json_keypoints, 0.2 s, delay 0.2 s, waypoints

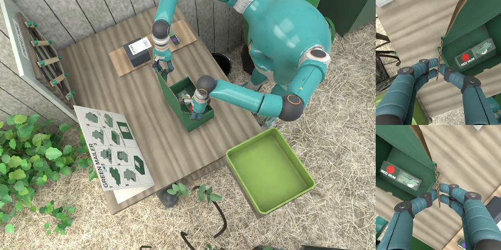R 597 -167 198, 23 12 -97, 55 -83 3, 0, tips 0 -7 142, 12 7 144, -12 8 145. L 597 103 201, 25 -12 -96, -53 -85 -3, 0, tips 0 7 144, 12 -6 146, -12 -7 146. Base. Camera 789 568 1254, -12 -38 -92, -84 53 -11
{"right": {"points": [569.2, -181.3, 313.6, 591.3, -158.3, 197.5, 602.3, -175.0, 198.0], "thumb": [0.0, -7.0, 142.4], "index": [11.5, 7.3, 144.5], "middle": [-11.5, 7.7, 144.6]}, "left": {"points": [567.9, 117.2, 316.8, 592.1, 94.4, 201.1, 602.7, 111.3, 201.7], "thumb": [0.0, 7.3, 144.3], "index": [11.5, -6.4, 146.1], "middle": [-11.5, -7.4, 146.3]}, "base": [0.0, 0.0, 0.000]}

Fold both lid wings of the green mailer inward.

{"right": {"points": [557.1, -170.5, 309.6, 586.2, -150.5, 194.5, 594.4, -168.7, 195.1], "thumb": [0.0, 6.0, 135.6], "index": [11.5, -2.8, 140.1], "middle": [-11.5, -5.1, 138.8]}, "left": {"points": [556.7, 106.5, 313.9, 587.3, 86.3, 199.2, 595.3, 104.6, 199.8], "thumb": [0.0, -10.8, 133.9], "index": [11.5, 8.2, 139.1], "middle": [-11.5, 9.4, 138.3]}, "base": [0.1, 0.3, -0.001]}
